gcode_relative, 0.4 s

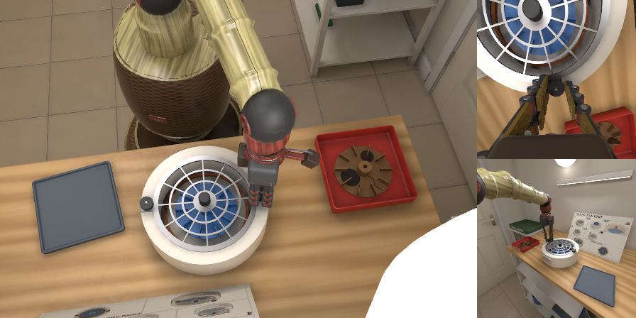R 536 399 115, 0 0 -100, -99 -13 0, 28. Camera 942 459 1025, -45 -12 -88, -25 97 0

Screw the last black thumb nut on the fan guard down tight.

G91 G1 X0.1 Y-0.1 Z0.0 A-0.1 B0.0 C6.8 S36.5
